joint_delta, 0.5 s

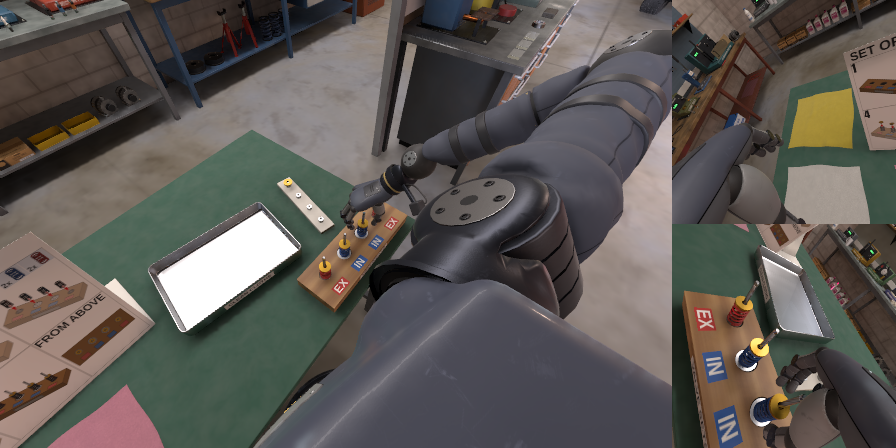R joints 48 102 -95 115 128 -17 -73, 311 -421 87, 1 -2 -100, 72 70 -1, 44, tips 15 17 124, 24 76 125, 6 76 126, -10 40 65, -22 39 59. L joints 76 112 -69 119 72 -68 47, 370 560 341, 0 0 -100, -82 -57 0, 96, tips 15 12 123, 21 -106 124, 4 -106 125, -13 -107 122, -28 -104 102. Torso joints 825. Base. Head -50 55. Camera 97 -55 676, 37 -44 -82, -77 -64 0

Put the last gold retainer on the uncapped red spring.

R489555608542451422611501t500499500i500500500m500500500r500500501l500500500 L500498501500499498501500 B500500500
